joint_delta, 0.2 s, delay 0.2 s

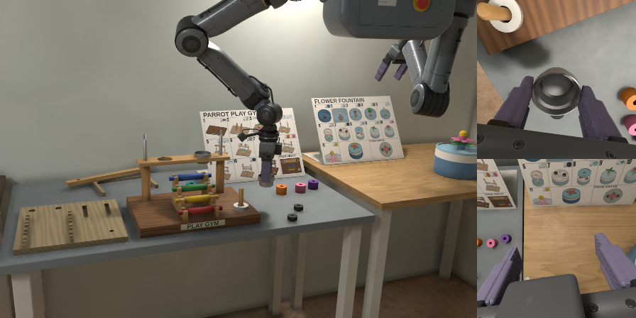R joints -6 -8 6 139 22 -107 -48, 408 -257 435, 47 17 -87, 34 -94 0, 94. L joints 38 57 -104 112 -38 -44 17, 193 260 124, 0 0 -100, 94 -34 0, 57. Torso joints 739. Base. Camera -1279 653 615, 94 -19 -28, -19 -98 3

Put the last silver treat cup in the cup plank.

R500501500500500500501500 L579625535655354525584490
